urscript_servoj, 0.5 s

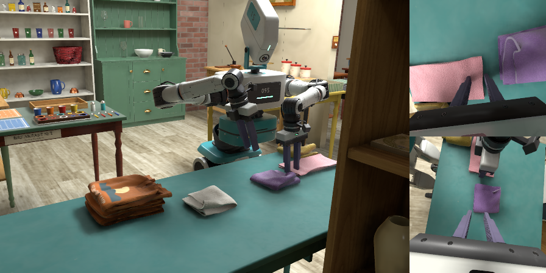R joints 108 72 -89 100 -68 94 -59, 441 -328 922, 9 31 -95, 100 -1 9, 36. L joints 97 -16 -98 57 -81 92 72, 452 -114 795, 1 11 -99, -1 -99 -11, 40. Torso joints 214. Base. Camera 1425 -1207 1350, -79 54 -29, 56 83 2
servoj([1.8933, 1.2558, -1.5540, 1.7375, -1.1826, 1.6332, -1.0247]) # right
rq_move(183) # right
servoj([1.6925, -0.2830, -1.7048, 0.9895, -1.4194, 1.6010, 1.2527]) # left
rq_move(176) # left
set_torso([0.214])
set_base([0.000, 0.000, 0.0000])

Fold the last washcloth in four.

servoj([1.8935, 1.2549, -1.5540, 1.7360, -1.1824, 1.6342, -1.0250]) # right
servoj([1.6900, -0.2488, -1.7069, 1.0256, -1.4182, 1.5995, 1.2536]) # left
rq_move(210) # left
set_base([0.000, 0.000, 0.0002])
